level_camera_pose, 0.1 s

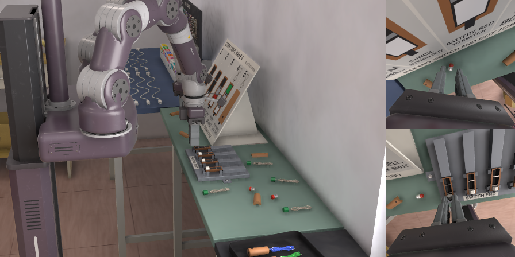R 4 674 1634, 0 100 0, 19 0 -98, 11. L -22 689 1961, 4 100 0, -41 2 -91, 26. Base. Camera 722, 0 36 93, 100 0 0
R501668658500600500519500402011 L495672740504600500459502409026 B500500500

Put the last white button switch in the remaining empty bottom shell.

R501669659499600500519500402008
